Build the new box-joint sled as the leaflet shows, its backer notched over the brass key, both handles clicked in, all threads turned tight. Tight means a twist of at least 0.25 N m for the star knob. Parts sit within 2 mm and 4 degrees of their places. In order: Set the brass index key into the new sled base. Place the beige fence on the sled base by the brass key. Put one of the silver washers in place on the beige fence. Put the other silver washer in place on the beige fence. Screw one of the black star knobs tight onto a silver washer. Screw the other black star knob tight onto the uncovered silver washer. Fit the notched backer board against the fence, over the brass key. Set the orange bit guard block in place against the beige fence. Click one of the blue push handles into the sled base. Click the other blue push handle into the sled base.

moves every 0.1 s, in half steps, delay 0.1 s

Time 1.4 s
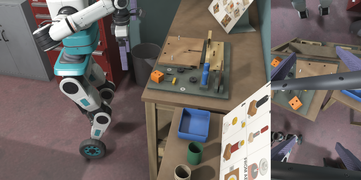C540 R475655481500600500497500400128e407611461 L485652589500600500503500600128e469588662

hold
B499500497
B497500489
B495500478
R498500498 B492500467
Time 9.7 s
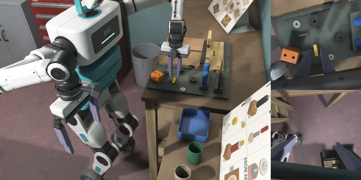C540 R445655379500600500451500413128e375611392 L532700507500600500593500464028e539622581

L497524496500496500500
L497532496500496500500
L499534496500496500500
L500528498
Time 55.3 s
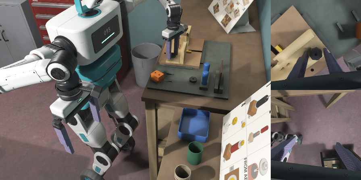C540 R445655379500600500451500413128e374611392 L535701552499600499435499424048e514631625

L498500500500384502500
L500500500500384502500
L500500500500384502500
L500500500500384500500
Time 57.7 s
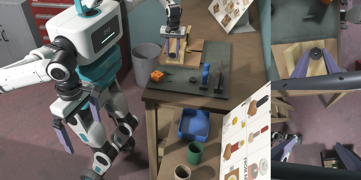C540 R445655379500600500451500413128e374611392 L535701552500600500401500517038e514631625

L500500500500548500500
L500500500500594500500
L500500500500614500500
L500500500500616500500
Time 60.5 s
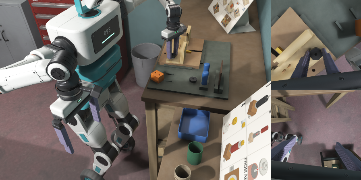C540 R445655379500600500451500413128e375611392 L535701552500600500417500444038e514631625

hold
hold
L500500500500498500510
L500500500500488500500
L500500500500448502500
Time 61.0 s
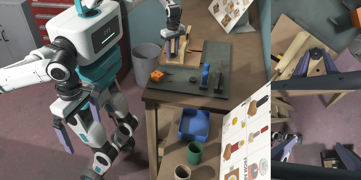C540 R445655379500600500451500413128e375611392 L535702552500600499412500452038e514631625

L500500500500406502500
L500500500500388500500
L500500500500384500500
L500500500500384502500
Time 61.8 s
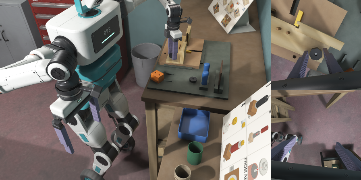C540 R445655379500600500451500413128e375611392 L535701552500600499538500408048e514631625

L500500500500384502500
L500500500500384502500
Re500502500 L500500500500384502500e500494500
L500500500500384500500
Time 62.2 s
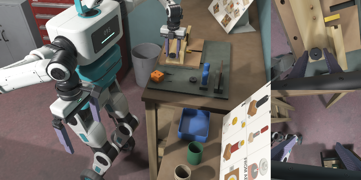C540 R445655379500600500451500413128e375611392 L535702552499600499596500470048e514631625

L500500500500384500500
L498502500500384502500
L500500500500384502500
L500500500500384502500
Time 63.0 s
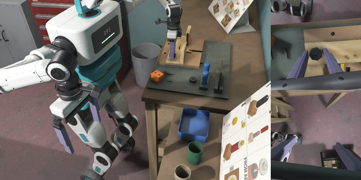C540 R445655379500600500451500413128e375611392 L535702552499600499512501599048e514631625

L500500500500384502500
L502498498500384502500
L500500500500384502481
L500500500500384500500
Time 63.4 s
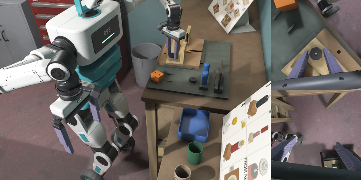C540 R445655378500600500451500413128e375611392 L535702552500600499431500572048e514631625

L500500500500392500500
L500500500500434500500
L500500500500488500500
L500500500500548500500
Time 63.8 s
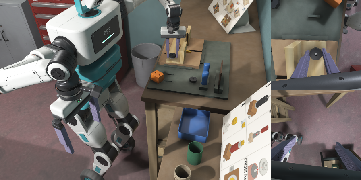C540 R445655379500600500451500413128e375611392 L535702552500600499400500509038e514631625

L500500500500594500500
L500500500500614498500e498496500
L500500500500616498500
L500500500500616498500
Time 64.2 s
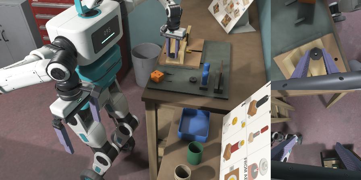C540 R445655378500600500451500413128e375611392 L535702552500600499421500562038e514631625

L500500500500616498500
L500500500498616498500
L500500500498616498500
L500500500498616498500
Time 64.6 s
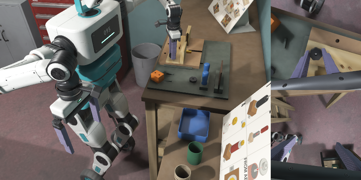C540 R445655379500600500451500413128e375611392 L535702552500600500497500600038e514631624

Re500500502 L500500500498618498500e498494502
L500500500498618498500
L500500500498616500500
L500500500500616500500
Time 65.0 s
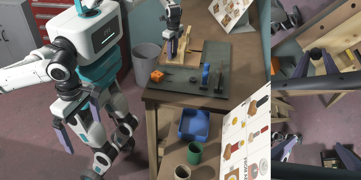C540 R445655378500600500451500413128e375611392 L535702552500600499575501566038e514631625

L500500500500616500500
L500500500500616500500
L500500500500616498500
L500500500500616498500
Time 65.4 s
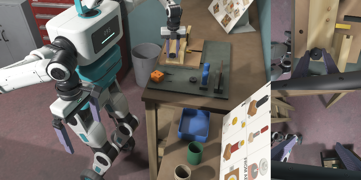C540 R445655379500600500451500413128e375611392 L535702552500600500599500484038e514631624

L500500500498616498500
L500500500498616498500e496496501
L500500500500618498500
L500500500500618498500
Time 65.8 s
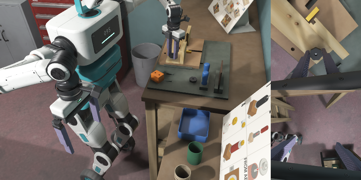C540 R445655378500600500451500413128e375611392 L535702552499600500551500414038e514631624

L500500500498616498500
L500500500498616498500
L500500500498616498500
L500500500498616500500
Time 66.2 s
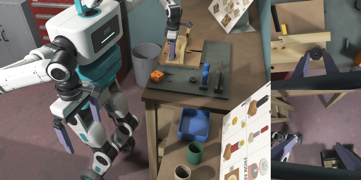C540 R445655378500600500451500413128e374611392 L535702552500600500466500406038e514631624

L500500500498608500500
L500500500498568500500
hold
L500500500500504500500
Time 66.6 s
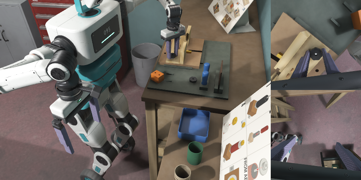C540 R445655378500600500451500413128e374611392 L535702552500600500412500452038e514632625

hold
L500500500500500500510
L500500500500498500500
L500500500500488500500
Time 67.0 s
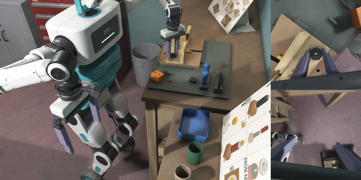C540 R445655379500600500451500413128e374611392 L535702552500600500411500454038e514632625

L500500500500448500500
L500500500498406502500
L500500500498388502500
L500500500500384500500
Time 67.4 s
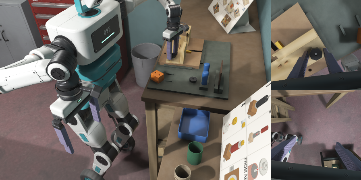C540 R445655379500600500451500413128e374611392 L535702552500600499443499417048e514632625

L500500500502384500500
L500500500500384502500
L500500500500384502500
L500500500500384502500
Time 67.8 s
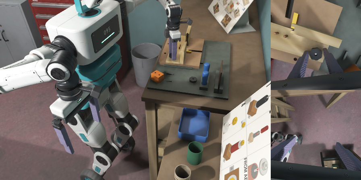C540 R445655378500600500451500413128e374611392 L535702552500600499527499404048e514632625

L500500500500384500500
L500500500500384500500e500494500
L500500500500384502500
L500500500500384502500
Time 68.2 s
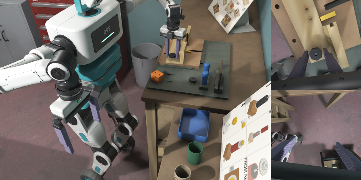C540 R445655379500600500451500413128e374610392 L535702552500600499591500459048e514632625

L500502500500384502500
L500500500500384502500
L500500500500382502500
L500500500500382502500
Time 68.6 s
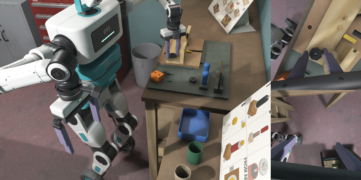C540 R445655379500600500451500413128e374610392 L535702552500600499590501545048e514632625

L500500500500384500500
L500500500502384500500
L500500500500384502500
Re500500502 L500500498500384502500e500494500
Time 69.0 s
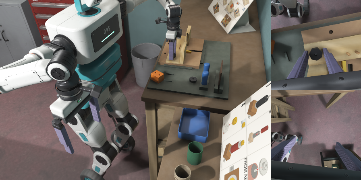C540 R445655379500600500451500413128e374610392 L535702552500600499522501597048e514632625

L500500500500384502500
L500498500500384500500
L498500500500384500500
L500500500500384500482
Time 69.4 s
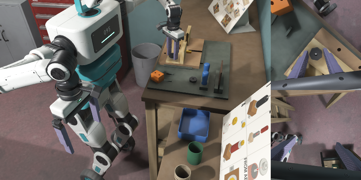C540 R445655378500600500451500413128e374610392 L535702552500600499439501579048e514632625

L500500500500384502500
L500500500500392502500
L500500500500436500500
L500500500500488500500
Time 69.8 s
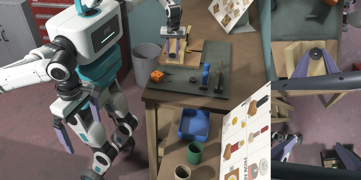C540 R445655379500600500451500413128e374610392 L535702552500600500401500512038e514632625

L500500500500548500500
L500500500500594498500
Re500502500 L500500500498612498500e498494502
L500500500498616498500
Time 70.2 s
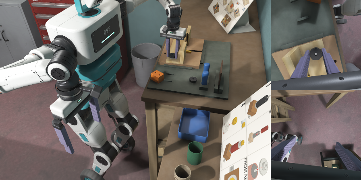C540 R445655379500600500451500413128e374610392 L535702552500600500415500553038e514633625

L500500500500616498500
L500500500500616498500
L500500500500618498500
L500500500498618498500
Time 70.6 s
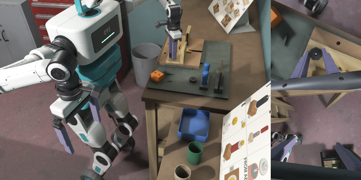C540 R445655378500600500451500413128e374611392 L535702552499600500486500599038e514632625

L500500500498616498500
L500500500498616498500
L500500500498616498500
L500500500500616500500
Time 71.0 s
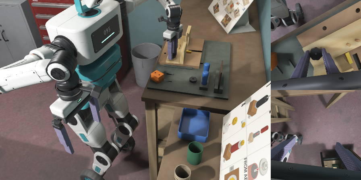C540 R445655378500600500451500413128e374610392 L535702552500600499568501574038e514632625

Re500500500 L500500500500616500500e500494500
L500500500500616498500
L500500500500616498500
L500500500500616498500
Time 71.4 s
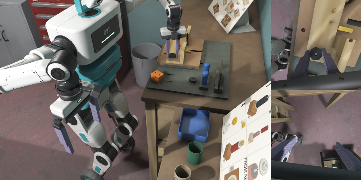C540 R445655379500600500451500413128e374610392 L535702552500600499600500495038e514632625

L500500500500618498500
L500500500500618498500
L500500500498616498500
L500500500498616498500
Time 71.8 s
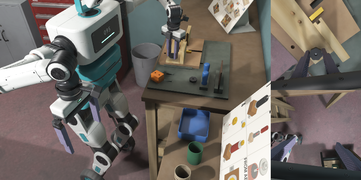C540 R445655379500600500451500413128e374610392 L535702552499600500560500420038e514632624

L500500500498616498500
Re502500500 L500500500498616498500e496494503
L500502500498616498500
L500502500498616498500
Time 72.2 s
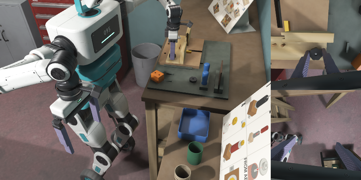C540 R445655378500600500451500413128e374611392 L535702552500600500477500403038e514632624

L500502500498616498500
L500500500498608500500
L500500500498568500500
L500500500500524500500
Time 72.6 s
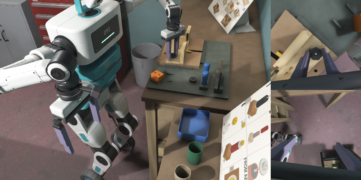C540 R445655378500600500451500413128e374611392 L535702552500600500414500450038e514632625

L500500500500504500500
hold
L500500500500500500510
L500500500500498500500
L500500500500488500500
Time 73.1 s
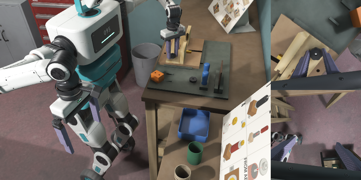C540 R445655379500600500451500413128e374611392 L535702552500600499411500454038e514632625

L500500500500448502500
L500500500500408502500
L500500500500390500500
L500500500500386500500
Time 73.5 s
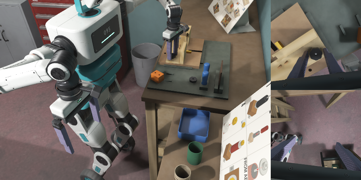C540 R445655379500600500451500413128e374611392 L535702552500600500443499418048e514632624

L500500500500386500500e500494500
L500502500500386500500
L500502500500386500500
L500500500500386502500
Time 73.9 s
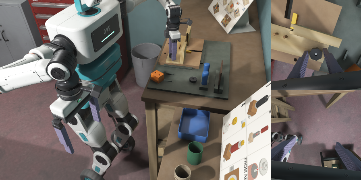C540 R445655379500600500451500413128e374610392 L535702552500600499525499403048e514632625

L500500500500386502500
L500500500500386500500
L500500500500386500500
L500500500500386502500
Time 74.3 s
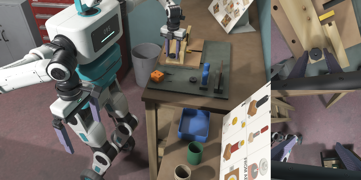C540 R445655379500600500451500413128e374610392 L535702552500600499590500456048e514632625

L500500500500386502500
L500500500500386502500
Re500500502 L500500500500384500500e500494500
L500500500500384500500
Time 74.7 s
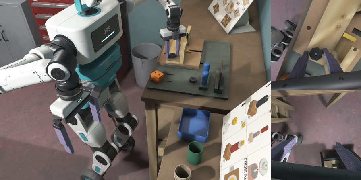C540 R445655379500600500451500413128e374610392 L535702552500600499592501540048e514633625

L500498500500386502500
L498500500500386502500
L500500500500386502500
L500500500500386500500
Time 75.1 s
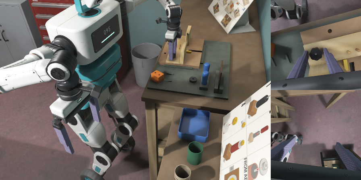C540 R445655379500600500451500413128e374610392 L535702552500600499529501596048e514632625

L500500500500386500500
L500500500500394502481
L500500500500434502500
L500500500500476500500
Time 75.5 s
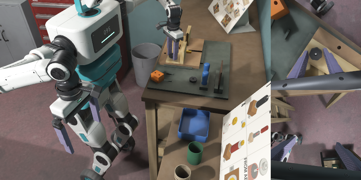C540 R445655379500600500451500413128e374610392 L535702552499600500452500588048e514632625

hold
hold
hold
L500500500500508500500
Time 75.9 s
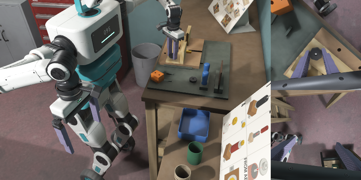C540 R445655379500600500451500413128e374610392 L535702552500600499448500585037e514632625

L500500500500546500500
L500500500500588500500
Re500502500 L500500500500606498500e498494500
L500500500498610498500
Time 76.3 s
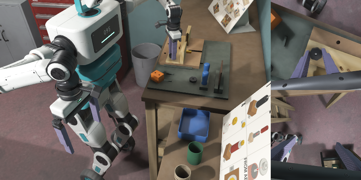C540 R445655379500600500451500413128e374610392 L535702552500600500490500599037e514633625

L500500500498610498500
L500500500498610498500
L500500500498610498500
L500500500498610498500
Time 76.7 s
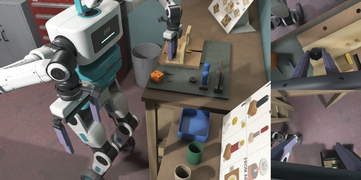C540 R445655378500600500451500413128e374611392 L535702552500600500566501575037e514632625

L500500500500610500500
L500500500500610500500
L500500500500610498500
L500500500500610498500
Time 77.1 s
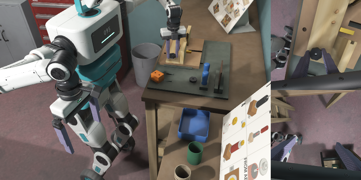C540 R445655379500600500451500413128e374611392 L535702552500600500600500501037e514632624

Re500500500 L500500500500610498500e498494500
L500500500498610498500
L500500500498610498500
L500500500498610498500
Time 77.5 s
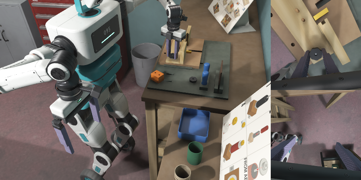C540 R445655378500600500451500413128e374610392 L535702552499600500569500427037e514632624

L500500500498610498500
L500500500498612498500
L500500500498612498500
L500500500498614498500
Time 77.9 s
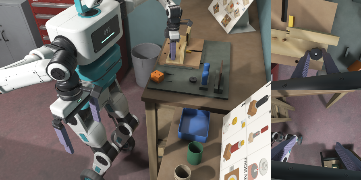C540 R445655378500600500451500413128e374611392 L535702552500600500494500400038e514632624

L500500500500616498500
Re500500500 L500500500500606500500e500494500
L500502500498568500500
hold
